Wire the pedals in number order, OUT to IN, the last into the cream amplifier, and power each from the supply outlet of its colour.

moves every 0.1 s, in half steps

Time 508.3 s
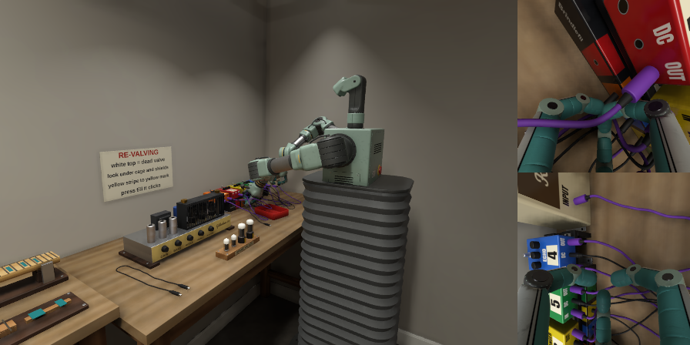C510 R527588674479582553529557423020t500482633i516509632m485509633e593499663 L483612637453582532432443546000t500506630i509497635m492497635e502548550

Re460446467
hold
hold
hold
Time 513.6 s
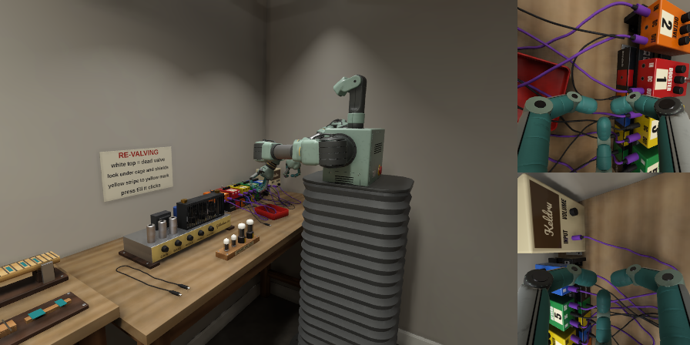C510 R548578681479582553529557423020t500482633i516509632m485509633e622502669 L496589625448585495415448493019t500518633i516491633m485492632e508528560

L504496482500450497500
L504496482502448496500
L503496480502448496500
L503496480502448496500
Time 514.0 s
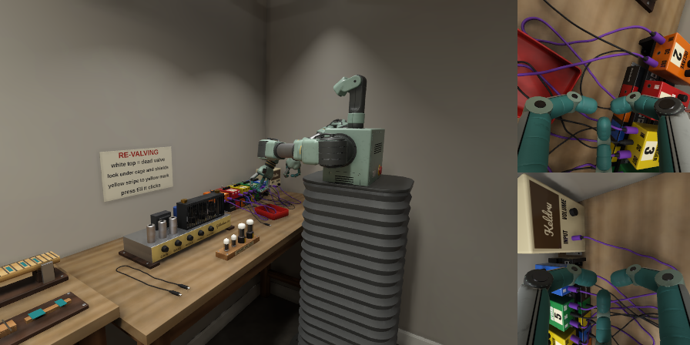C510 R548578681479582553529557423020t500482633i516509632m485509633e622502669 L497589622453586481420450469019t500518633i516491633m485492632e512527564

L503498480502448496500
L503496480502448496500
L504496479503450498500
L505496476503450498500
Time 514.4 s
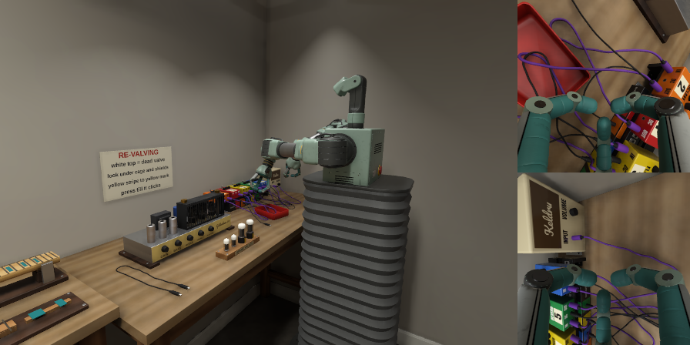C510 R548578681479582553529557423020t500482633i516509632m485509633e622502669 L497589619463588470431452446019t500518633i516491633m485492632e517526567

L504498475503450498500
L504498472503448498500
L505498474505448496500
L507496472505448496500
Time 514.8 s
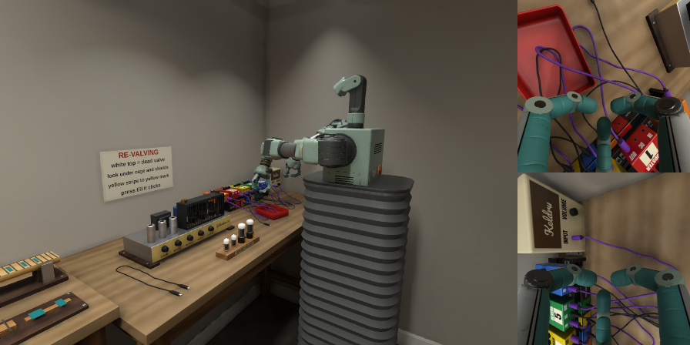C510 R548578681479582553529557423020t500482633i516509632m485509633e622502669 L498589615474589462449454427019t500518633i516491633m485492632e518526567

L506496471504450499500
L506496471504450499500
L504498469504450499500
L504498469503448498500
